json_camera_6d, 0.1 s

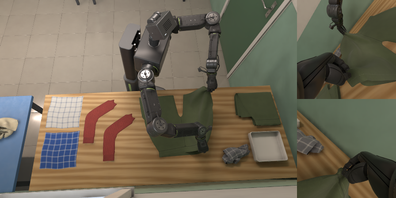R 374 328 1283, 17 37 91, 25 88 -40, 0, tips 16 43 101, 18 52 106, 3 43 103, -10 42 102, -23 44 92. L 430 -73 1361, 15 37 92, -4 -92 38, 0, tips 14 -40 102, 18 -51 106, 3 -50 106, -11 -43 102, -23 -44 92. Base. Camera 2217, 0 -38 -92
{"right": {"position": [0.374, 0.328, 1.283], "rotation": [0.953, -0.297, -0.060, 0.249, 0.880, -0.405], "gripper": 0.000, "thumb": [0.016, 0.043, 0.101], "index": [0.018, 0.052, 0.106], "middle": [0.003, 0.043, 0.103], "ring": [-0.010, 0.042, 0.102], "little": [-0.023, 0.044, 0.092]}, "left": {"position": [0.430, -0.073, 1.361], "rotation": [-0.988, 0.095, 0.119, -0.043, -0.923, 0.383], "gripper": 0.000, "thumb": [0.014, -0.040, 0.102], "index": [0.018, -0.051, 0.106], "middle": [0.003, -0.050, 0.106], "ring": [-0.011, -0.043, 0.102], "little": [-0.023, -0.044, 0.092]}, "base": [0.000, 0.000, 0.000]}

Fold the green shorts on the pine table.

{"right": {"position": [0.352, 0.324, 1.270], "rotation": [0.949, -0.305, -0.083, 0.248, 0.881, -0.404], "gripper": 0.000, "thumb": [0.018, 0.071, 0.080], "index": [0.017, 0.026, 0.094], "middle": [0.004, 0.036, 0.099], "ring": [-0.010, 0.042, 0.102], "little": [-0.023, 0.043, 0.092]}, "left": {"position": [0.394, -0.081, 1.339], "rotation": [-0.985, 0.103, 0.141, -0.043, -0.925, 0.378], "gripper": 0.000, "thumb": [0.019, -0.070, 0.080], "index": [0.016, -0.026, 0.094], "middle": [0.004, -0.036, 0.099], "ring": [-0.011, -0.043, 0.102], "little": [-0.023, -0.044, 0.092]}, "base": [0.000, 0.000, 0.000]}
